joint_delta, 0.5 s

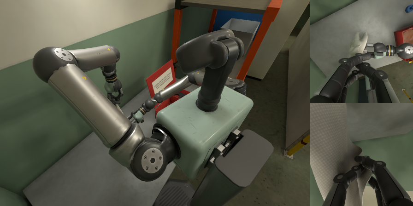R joints 70 29 -110 91 -1 21 -29, 496 125 229, -2 94 -34, -100 -2 0, 0, tips 0 1 143, 23 -7 143, 0 15 149, -23 -3 143. L joints 134 19 -128 101 -62 37 -113, 534 120 442, 0 0 -100, -17 -99 0, 0, tips 0 -6 140, 23 12 140, 0 -17 152, -23 6 140. Torso joints 889. Base. Camera -103 337 1016, 57 -45 -69, -63 -78 -1

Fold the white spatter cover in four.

R502503499512500489498501t500510494i500500500m500483493r500499500 L507509504516499495507500t500486489i500500500m500531486r500500500 B477503537
